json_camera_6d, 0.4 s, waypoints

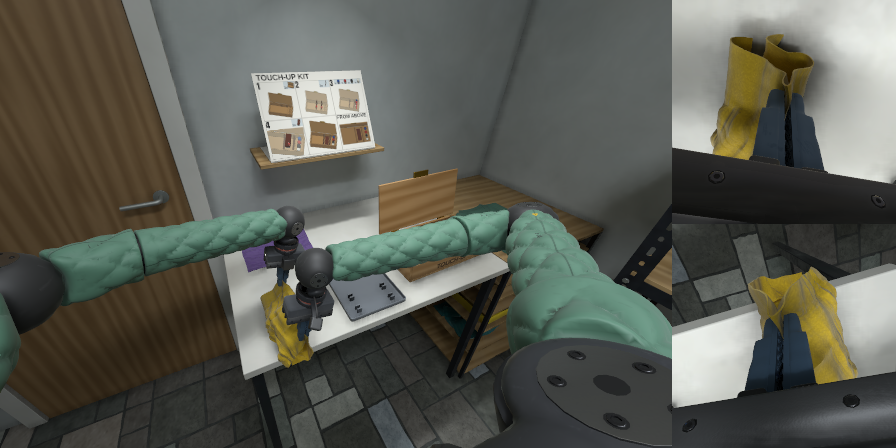R -82 276 679, -18 87 46, -89 5 -45, 2. L -166 176 833, -18 87 46, 89 -6 45, 2. Base. Head -35 32. Camera 682, 0 -84 -54
{"right": {"position": [-0.082, 0.276, 0.679], "rotation": [0.416, 0.492, -0.764, -0.891, 0.052, -0.452], "gripper": 0.002}, "left": {"position": [-0.166, 0.176, 0.833], "rotation": [-0.420, -0.487, 0.766, 0.890, -0.055, 0.453], "gripper": 0.002}, "base": [0.000, 0.000, 0.000], "head": [-0.611, 0.560]}

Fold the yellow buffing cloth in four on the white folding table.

{"right": {"position": [-0.053, 0.290, 0.704], "rotation": [0.417, 0.491, -0.765, -0.868, -0.033, -0.495], "gripper": 0.001}, "left": {"position": [-0.138, 0.190, 0.859], "rotation": [-0.420, -0.490, 0.764, 0.868, 0.027, 0.495], "gripper": 0.000}, "base": [0.000, 0.000, 0.000], "head": [-0.609, 0.560]}
